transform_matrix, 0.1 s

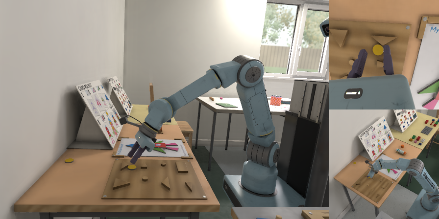R 630 158 43, 53 14 -83, 28 -96 1, 41. Base. Camera 571 870 349, -7 -98 -19, -100 6 6
matrix: 0.798 0.279 0.533 0.630 0.240 -0.960 0.143 0.158 0.552 0.014 -0.834 0.043; gripper: 0.041
base: 0.000 0.000 0.000

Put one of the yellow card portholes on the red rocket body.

matrix: 0.799 0.288 0.528 0.628 0.243 -0.958 0.153 0.160 0.550 0.006 -0.835 0.032
